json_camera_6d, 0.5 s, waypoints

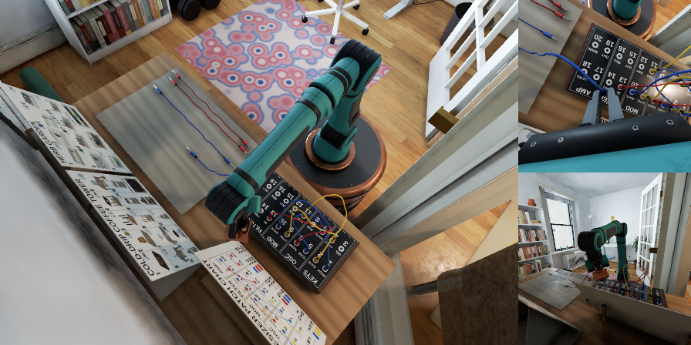R -29 95 988, 23 10 97, 97 5 -23, 12. Base. Camera 1113, 6 -44 -89
{"arm": {"position": [-0.029, 0.095, 0.988], "rotation": [0.071, -0.994, 0.081, 0.971, 0.050, -0.232], "gripper": 0.012}, "base": [0.000, 0.000, 0.000]}

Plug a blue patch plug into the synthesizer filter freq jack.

{"arm": {"position": [0.008, 0.113, 1.042], "rotation": [0.344, -0.929, -0.139, 0.925, 0.361, -0.117], "gripper": 0.000}, "base": [0.000, 0.000, 0.000]}
